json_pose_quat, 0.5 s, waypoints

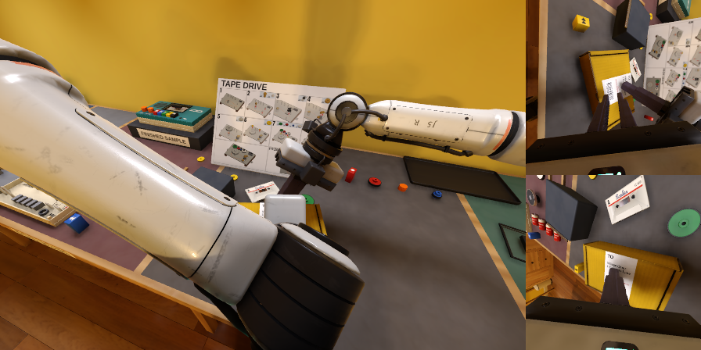R 437 -90 91, -8 49 -87, -23 -86 -46, 0. L 357 -79 124, 62 -14 -78, 76 -16 63, 20. Base. Camera 152 -15 458, 75 -13 -65, -17 -99 0
{"right": {"position": [0.437, -0.090, 0.091], "rotation": [0.248, -0.961, 0.102, 0.069], "gripper": 0.000}, "left": {"position": [0.357, -0.079, 0.124], "rotation": [0.262, 0.733, 0.592, 0.209], "gripper": 0.020}, "base": [0.000, 0.000, 0.000]}

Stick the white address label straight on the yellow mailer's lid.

{"right": {"position": [0.463, -0.097, 0.090], "rotation": [0.247, -0.961, 0.102, 0.071]}, "left": {"position": [0.390, -0.085, 0.090], "rotation": [0.226, 0.743, 0.602, 0.185], "gripper": 0.014}}
